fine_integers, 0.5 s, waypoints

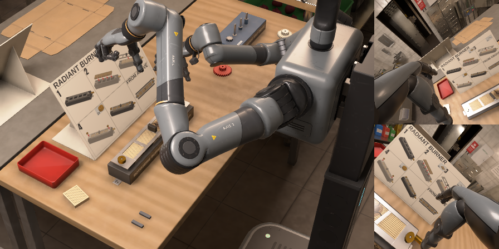R 549 -51 1009, 12 -3 -99, 99 5 11, 96, tips 17 -13 122, 29 106 123, 6 107 125, -13 40 67. L 525 268 1275, 0 0 -100, -100 0 0, 96, tips 17 13 122, 29 -106 123, 6 -107 125, -13 -40 67. Camera -265 1338 2277, 35 -64 -69, -88 -48 0
54926,-5102,100891,20912,21975,865,9600,1690,-1292,12186,2906,10603,12347,560,10708,12458,-1308,4002,6681,52468,26836,127475,22207,-22212,2,9600,1689,1299,12184,2906,-10598,12349,560,-10690,12459,-1308,-4009,6712

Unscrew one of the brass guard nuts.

52524,-5113,99483,22548,21845,12,9600,1682,-1267,12195,2905,10594,12351,560,10697,12462,-1296,4003,6672,52470,26825,127489,22210,-22214,6,9600,1693,1269,12195,2906,-10598,12349,560,-10690,12459,-1288,-3939,6744
